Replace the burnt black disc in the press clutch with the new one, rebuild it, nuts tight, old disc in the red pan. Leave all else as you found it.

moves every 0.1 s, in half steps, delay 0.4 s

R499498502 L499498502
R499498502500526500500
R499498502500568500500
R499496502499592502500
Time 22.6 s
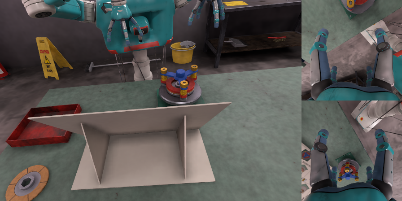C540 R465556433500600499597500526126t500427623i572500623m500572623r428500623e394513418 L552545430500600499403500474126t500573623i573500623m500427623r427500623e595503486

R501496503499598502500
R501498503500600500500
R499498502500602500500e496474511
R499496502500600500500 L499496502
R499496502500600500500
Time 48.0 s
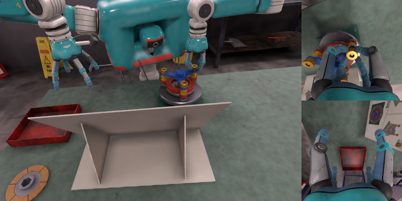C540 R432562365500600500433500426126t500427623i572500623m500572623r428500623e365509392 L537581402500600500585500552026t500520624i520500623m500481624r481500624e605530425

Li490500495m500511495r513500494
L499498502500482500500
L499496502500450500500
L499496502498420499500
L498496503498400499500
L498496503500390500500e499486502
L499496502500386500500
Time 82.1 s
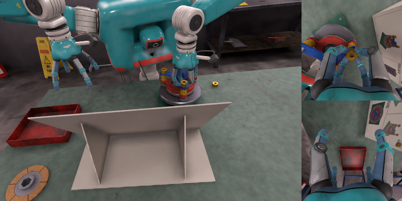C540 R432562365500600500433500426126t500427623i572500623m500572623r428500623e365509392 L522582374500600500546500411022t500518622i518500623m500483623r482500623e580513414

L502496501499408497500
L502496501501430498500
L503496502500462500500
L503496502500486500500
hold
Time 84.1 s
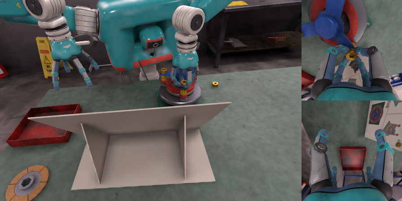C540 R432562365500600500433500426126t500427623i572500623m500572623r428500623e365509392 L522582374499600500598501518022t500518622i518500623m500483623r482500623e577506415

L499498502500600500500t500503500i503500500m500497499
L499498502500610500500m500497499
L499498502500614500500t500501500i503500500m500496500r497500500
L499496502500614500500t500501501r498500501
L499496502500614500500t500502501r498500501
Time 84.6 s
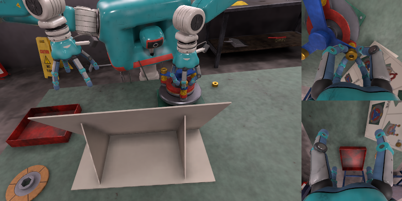C540 R432562365500600500433500426126t500427623i572500623m500572623r428500623e365509392 L523581374499600500595501468030t500522622i521500623m500479624r479500622e579509415

L497498501499614502500
L499498502501614503500
L499498502500614500500
L499498502500612500500
L499498502500612500500e503508499
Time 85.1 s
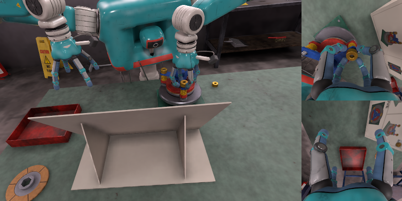C540 R432562365500600500433500426126t500427623i572500623m500572623r428500623e365509392 L523581374500600501517501401036t500525623i525500623m500475623r475500623e581515413

L499496502500614500500
L499496502500614500500
L499498502502614501500
L499498502501614503500
L499498502499614502500
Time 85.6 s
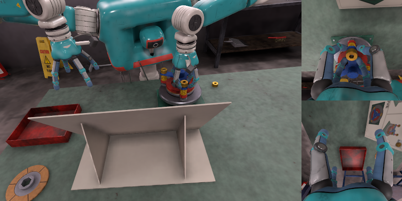C540 R432562365500600500433500426126t500427623i572500623m500572623r428500623e365509392 L523582374501600500422501438037t500525623i525500623m500475623r475500623e582519412

L501498503500612500500
L499498502500614500500
L499496502500614500500
L499496502500614500500
L499498502500614500500
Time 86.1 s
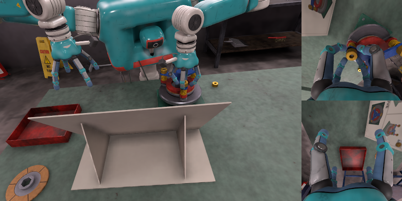C540 R432562365500600500433500426126t500427623i572500623m500572623r428500623e365509392 L523582374500600500408500539037t500525623i525500623m500475623r475500623e583523412

L499498502500612500500
L499498502502612501500
L499496502502610501500e498502499
L500496500500594500500
L500496500500570500500
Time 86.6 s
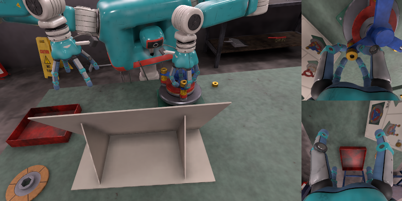C540 R432562365500600500433500426126t500427623i572500623m500572623r428500623e365509392 L523582374500600499491501600037t500525623i525500623m500475623r475500623e583527412

L499498502500538500500
hold
L501498503500502500500
hold
hold
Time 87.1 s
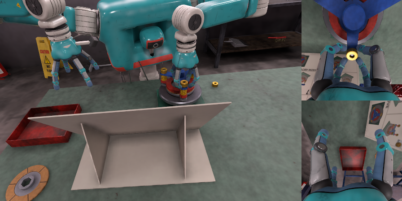C540 R432562365500600500433500426126t500427623i572500623m500572623r428500623e365510392 L522581374500600500567500574037t500525623i525500623m500475623r475500623e583528411

Lt500495500i496500500m500504500r504500500
Li495500500m500505500r505500500
Lt500494500i495500500m500505500r505500500
Lt500494500i495500500m500505500r505500500
Lt500495500i495500500m500505500r505500500
Lt500500499i495500500m500506500r501500500
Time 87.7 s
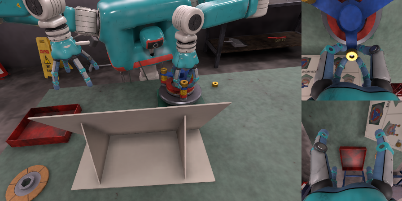C540 R432562365500600500433500426126t500427623i572500623m500572623r428500623e365510392 L523582374500600500569500572036t500524623i524500623m500475623r476500623e583528411

Lt500496498i496500498m500505498r505500498
Lt500492496i491500495m500510495r511500495
Lt500487495i486500493m500515492r516500492
Li485500493m500515492r516500492
L499496502500494500500i486500493
L497496501500466500500
L497496501500434500500
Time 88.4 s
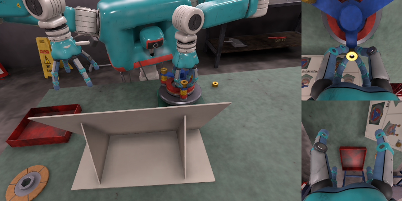C540 R432562365500600500433500426126t500427623i572500623m500572623r428500623e365510392 L523582374500600500569500572024t500519623i518500623m500481624r481500624e584528412

L499496502498410499500
L500496500498396499500
L500496500498388499500
L500496500500386500500
L500496500500388500500
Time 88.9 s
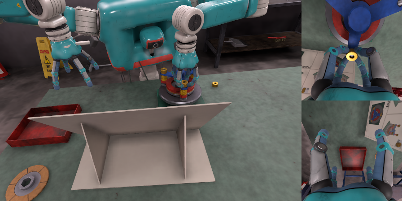C540 R432562365500600500433500426126t500427623i572500623m500572623r428500623e365510392 L523582374500600500548500587023t500518624i517500623m500482623r481500623e583528411

L500496500498388499500
L499496502498386499500
L501496503498386499500
L501496503500386500500e496480502
L501496503500386500500
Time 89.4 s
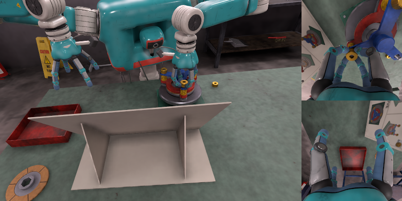C540 R432562365500600500433500426126t500427623i572500623m500572623r428500623e365510392 L522582374500600500450500587023t500517624i518500623m500481623r481500623e583526412

L501496503501386498500
L501496503501388498500
L501496503498388499500
L501496503498386499500
L501496503501386498500
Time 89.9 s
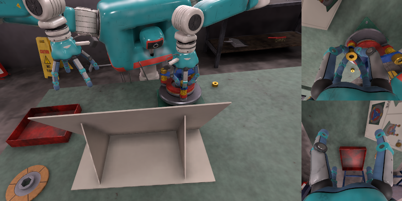C540 R432562365500600500433500426126t500427623i572500623m500572623r428500623e365510392 L522581374500600500400500498023t500517624i518500623m500481623r482500623e582522412

L501496503501386498500
L499496502498388499500
L499496502498386499500
L499496502500386500500
L499496502500386500500
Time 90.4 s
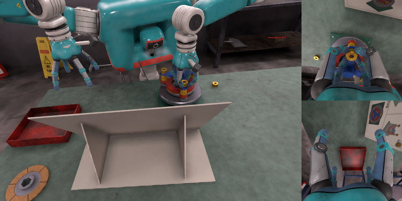C540 R432562365500600500433500426126t500427623i572500623m500572623r428500623e365510392 L523581374500600501454500411023t500517624i518500623m500481623r481500623e582518413

L499496502500388500500
L499496502500388500500
L499496502500386500500e488472504
L499496502500390500500
L499496502500408500500
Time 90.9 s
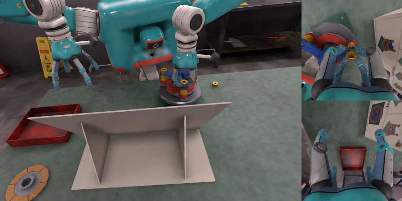C540 R432562365500600500433500426126t500427623i572500623m500572623r428500623e365510392 L523581374500600500556500417023t500517624i518500623m500481623r482500623e580513414

L499496502500430500500
L500496500500462500500
L500496500500488500500
hold
hold
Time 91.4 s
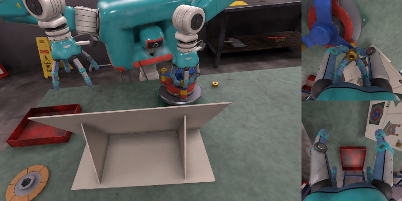C540 R432562365500600500433500426126t500427623i572500623m500572623r428500623e365509392 L523581374499600500600501502023t500517624i518500623m500481623r482500623e578507415

L500498500500506500500t500494497i493500497m499508497r508500497
L500498500500516500500t500501500i499500500m500501500r500500501
L499496502500534500500t500502500i501500500m500498500r498500500
L499498502500552500500t500503500i502500500m500497500r497500500
L499498502500578500500t500503499i504500499m500496499r496500499
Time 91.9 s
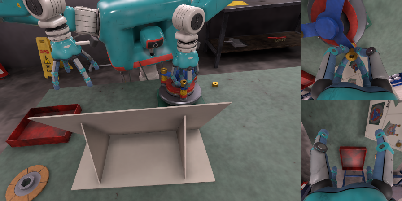C540 R432562365500600500433500426126t500427623i572500623m500572623r428500623e365509392 L523581374499600500598501519023t500517624i518500623m500481623r482500623e577506415

L499498502500600500500t500506500i506500500m500495500r494500500
L499498502500610500500t500505500i505500500r496500500
L499498502500614500500t500503500
L499498502500614500500
L499496502502614501500
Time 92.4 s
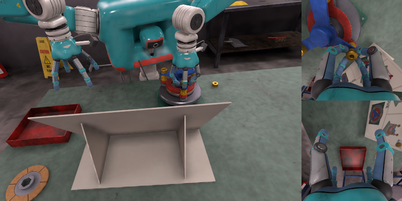C540 R432562365500600500433500426126t500427623i572500623m500572623r428500623e365509392 L522581374499600500597501478029t500521623i520500623m500479623r479500623e578509415

L499496502502614501500
L499498502499612502500
L499498502499612502500
L499496502500614500500
L499498502500614500500e501508498
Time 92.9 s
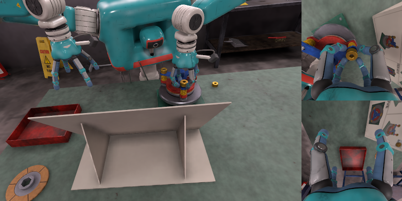C540 R432562365500600500433500426126t500427623i572500623m500572623r428500623e365509392 L522581374500600501528501404037t500525623i525500623m500475623r475500623e581515413

L499498502500614500500
L499498502500614500500
L499498502500614500500
L499498502502614501500
L499498502502612501500
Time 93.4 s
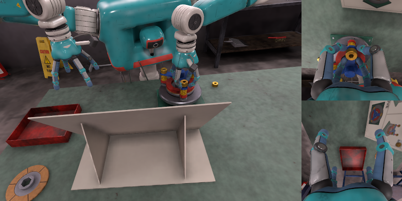C540 R432562365500600500433500426126t500427623i572500623m500572623r428500623e365509392 L522581374500600500429500429037t500525623i525500623m500475623r475500623e582519412

L500496500499612502500
L499496502499614502500
L501498503500614500500
L499498502500614500500
L499496502500614500500
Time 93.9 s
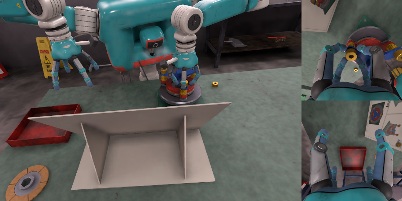C540 R432562365500600500433500426126t500427623i572500623m500572623r428500623e365509392 L522581374501600500404501528037t500525623i525500623m500475623r475500623e582523412

L499498502500614500500
L499498502502614501500
L500498500502610501500
L500498500500592500500e503500502
L501496503500568500500
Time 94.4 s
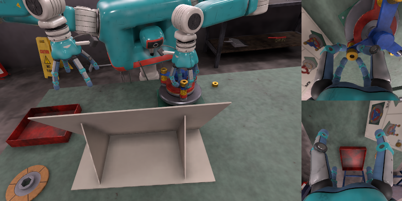C540 R432562365500600500433500426126t500427623i572500623m500572623r428500623e365509392 L522581374500600499479501598037t500525623i525500623m500475623r475500623e583527412

L501496503500538500500
hold
L499498502500502500500
hold
Lt500495500i496500500m500504500r504500500
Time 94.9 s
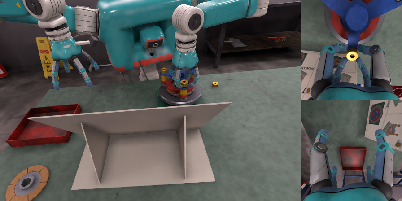C540 R432562365500600500433500426126t500427623i572500623m500572623r428500623e365509392 L522581374500600500564500576037t500525623i525500623m500475623r475500623e583528411

Li495500500m500505500r505500500
Lt500495500m500505500r505500500
Lt500495500i495500500m500506500r506500500
Lt500495500i495500500m500505500r506500500
Lt500499500i495500500m500506500r501500500
Lt500500499i495500500m500501499r500500499
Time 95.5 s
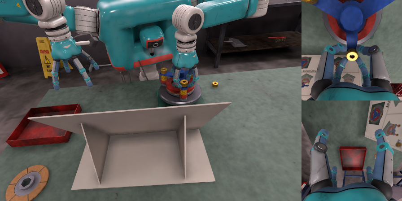C540 R432562365500600500433500426126t500427623i572500623m500572623r428500623e365509392 L522581374500600500569500573031t500522623i523500623m500477623r477500623e583528411

Lt500495498i496500498m500506497r507500497
Lt500491497i492500496m500511495r513500495
Lt500490496i490500495m500512495r515500494
L500498500500494500500
L499496502498466499500m500512495
L499496502498436499500i490500495r512500495
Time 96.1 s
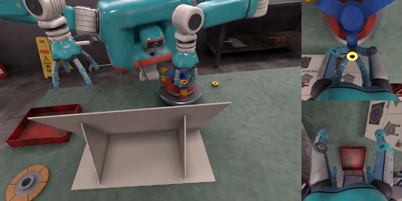C540 R432562365500600500433500426126t500427623i572500623m500572623r428500623e365509392 L522581374500600500569500573024t500519623i518500623m500481624r480500624e583528411

L499496502500410500500
L499496502500392500500
L499496502500384500500
L499496502498384499500
L499496502498384499500
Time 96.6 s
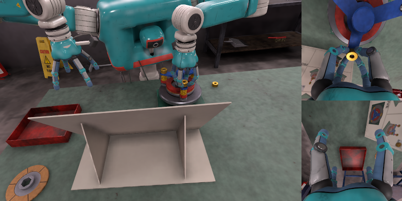C540 R432562365500600500433500426126t500427623i572500623m500572623r428500623e365509392 L522581374500600500541500591023t500518623i517500623m500482623r481500624e583528412

L499496502500384500500
L499496502500384500500
L499496502500384500500e496480502
L499496502500384500500
L498496503498384499500
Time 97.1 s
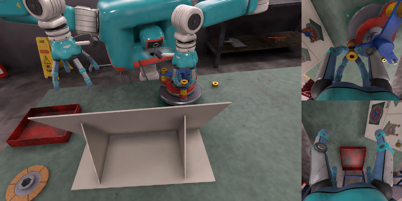C540 R432562365500600500433500426126t500427623i572500623m500572623r428500623e365509392 L522581374500600499438501579023t500518623i517500623m500482624r481500624e583526412

L501498503498384499500t500491496i489500495m499514494r514500494
L499498502500384500500t500490495i487500494m499515493r516500493
L499496502500384500500t500489495i486500493m499517492r517500492
L499496502501382498500m499516492
L499496502501384498500m499516492
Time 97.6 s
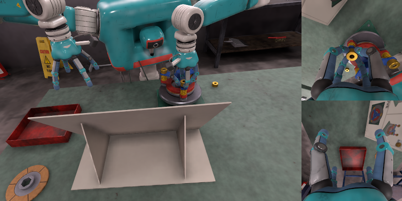C540 R432562365500600500433500426126t500427623i572500623m500572623r428500623e365510392 L523581374500600500402500481023t500518623i517500623m500482624r481500624e582521412

L499496502498384499500m499516492
L499496502498384499500
L499496502500384500500
L499496502500384500500
L499494502498384499500e491474504
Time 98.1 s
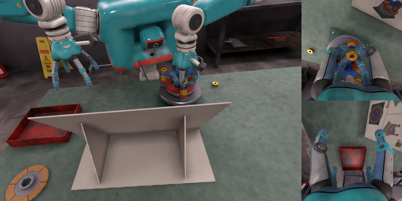C540 R432562365500600500433500426126t500427623i572500623m500572623r428500623e365510392 L523581374500600501472501404022t500518623i517500623m500482623r482500623e581518413

L499494502499384497500
L499494502500386500500
L500494500500404500500
L500494500500428500500
L499496502500462500500
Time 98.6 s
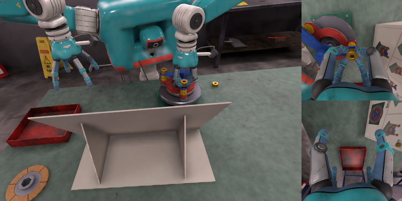C540 R432562365500600500433500426126t500427623i572500623m500572623r428500623e365509392 L522580374500600500573500431022t500518623i517500623m500482623r482500623e580513414

L499496502500488500500t500490496i488500494m499514494r514500494
Lt500492496i490500495m499512494r512500495
Lm499512495
L500494500m499512495
L502472501500506500500m499512495
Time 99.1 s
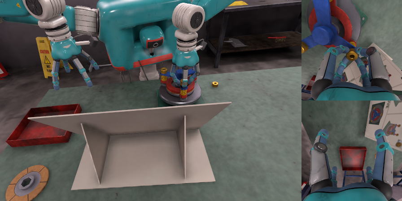C540 R432562365500600500433500426126t500427623i572500623m500572623r428500623e365509392 L522580374499600500599501490022t500518623i517500623m500482623r482500623e578508415

L511450502500514500500
L546450509500540500500
L583466513500570500500
L599490513500588500500t500490495i488501494m499514493r514501493
L597510514500594500500t500489495i486501493m499516492r516501492
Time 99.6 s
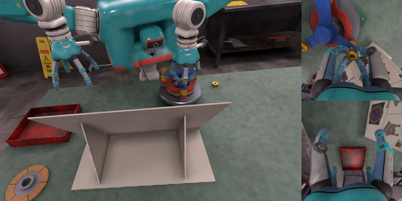C540 R432562365500600500433500426126t500427623i572500623m500572623r428500623e365509392 L523576374499600500599501487023t500518623i517500623m500482623r481500624e579507415

L587526515500598500500m499516492r517501492
L577540511500600500500m499516492e556534531
L567552510500598500500t500489495m499516492r516501492
L559562510500598500500i486501493m499516492r516501492
L558568509500600500500
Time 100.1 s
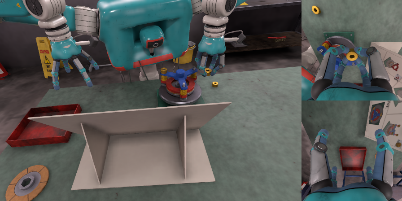C540 R432562365500600500433500426126t500427623i572500623m500572623r428500623e365509392 L545573377500600500566500425022t500518623i517500622m500482623r481500624e596509424

L558572509500598500500
L559580510500596500500
L557586511500590500500
L538582506500566500500e516542512
L520570502500540500500e503534499
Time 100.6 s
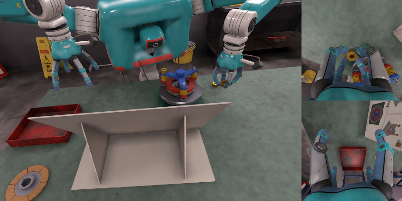C540 R432562365500600500433500426126t500427623i572500623m500572623r428500623e365509392 L563590379500600500479500402022t500518623i517500622m500482623r481500623e609520431

L506550501500518500500e501528498
L501530503e499520497
L499512502e498508496
L499502502
hold
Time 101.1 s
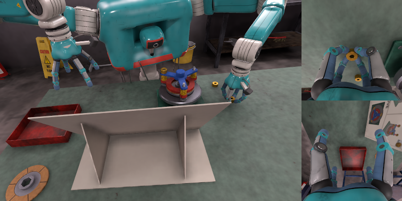C540 R432562365500600500433500426126t500427623i572500623m500572623r428500623e365510392 L574612380501600501427501432022t500518623i517500622m500482623r481500623e614533434

hold
Lt500494498i493500497m499509497r508500497
L499498502t500499500i499500500m500501500r501500500
L499496502t500502500i501500500m500499500r499500500
Lt500503500i503500500m500497500r497500500
L499492502t500504499i504500499m500496499r497500499
L499484502500502500500t500507500i508500500m500492500r492500500
L499460502500508500500t500506500m500493500r494500500
L495434501500522500500m500495500
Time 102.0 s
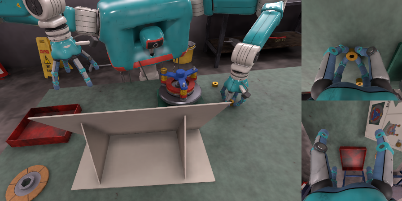C540 R432562365500600500433500426126t500427623i572500623m500572623r428500623e365510392 L574614380501600501426501432026t500520624i519500623m500481624r480500624e614535434

L481412505499552502500
L469400509500580500500
L462406512500594500500
L460416513500596500500e489458498
L460424513500598500500
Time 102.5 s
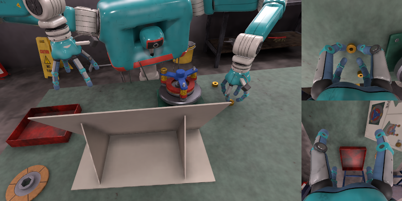C540 R432562365500600500433500426126t500427623i572500623m500572623r428500623e365510392 L573604381500600501418501443040t500527623i527500623m500473623r473500624e614531435

L458430512502598501500
L453444516502598501500
L445454518500600500500
L438468519500598500500e475490476
L432480520502598501500e471494471
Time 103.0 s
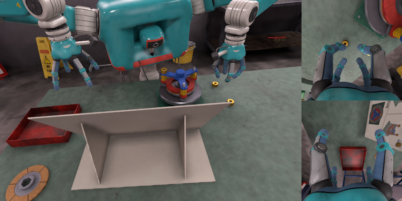C540 R432562365500600500433500426126t500427623i572500623m500572623r428500623e365509392 L563581384501600499404501528041t500527623i527500623m500473623r473500624e612520435

L431490522502598501500e470504468
L431496522500598500500e467506466
L428496522500598500500e462508463
L426496523500598500500e457508463
L421496523501598503500e453508462
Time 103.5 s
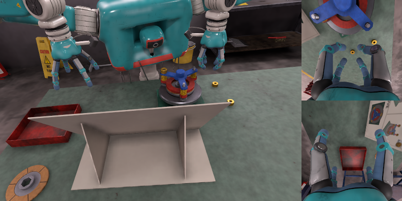C540 R432562365500600500433500426126t500427623i572500623m500572623r428500623e365509392 L546572388500600500465500594041t500527623i527500623m500473623r473500624e606517430

L417496525501598503500e446510461
L411496528500598500500e434508458
L408498529500592500500e426504460
L421506523500572500500e435508468
L443516517500548500500
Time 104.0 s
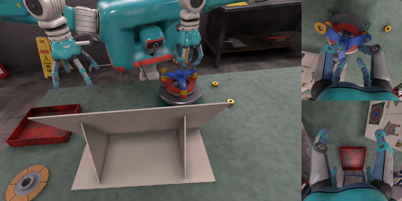C540 R432562365500600500433500426126t500427623i572500623m500572623r428500623e365509392 L526572394499600500555501584041t500527623i527500623m500473623r473500624e595518420

L471512510499524502500
hold
hold
hold
L500516500t500495500i496500500m500505500r505500500
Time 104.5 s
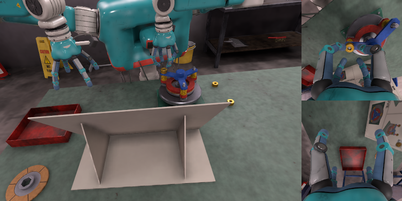C540 R432562365500600500433500426126t500427623i572500623m500572623r428500623e365509392 L506574400500600500595500531041t500527623i527500623m500473623r473500624e577521410

L498532499501500498500r506500500
L498536499t500495500i495500500m500506500r506500500
L498528499t500495500i495500500m500506500r506500500
L499514502t500495500i495500500m500506500r506500500
L499502502t500495500i501500500m500506500r506500500
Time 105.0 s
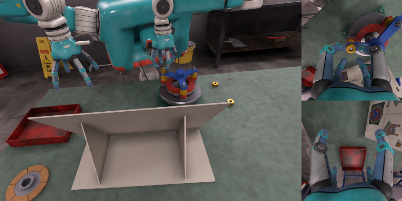C540 R432562365500600500433500426126t500427623i572500623m500572623r428500623e365509392 L506577400499600500595501531037t500525623i526500623m500474623r475500624e577522410

Lt500500499i501500500m500506500r506500500
Lt500500499m500501499r506500499
Lr507500499
Lt500492497i490500496m500511495r510500495
Lt500481491i474500487m500527485r524500485
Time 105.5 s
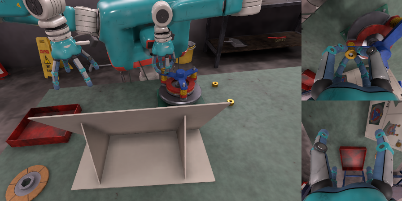C540 R432562365500600500433500426126t500427623i572500623m500572623r428500623e365509392 L505582400500600500595500531024t500519624i523500624m500481624r483500624e576526409

Lt500477487i468500481m500532479r530500478
hold
Lt500477486i468500480m500532478r529500477
Lt500475484i464500476m500535474r532500474
L498496503500498500500t500473481i461500471m500537470r534500470
L498496503500490500500t500472480i460500469m501538468r535500468
L497496505500476500500
L497496505500452500500t500472481i460500470m501538468r534500469
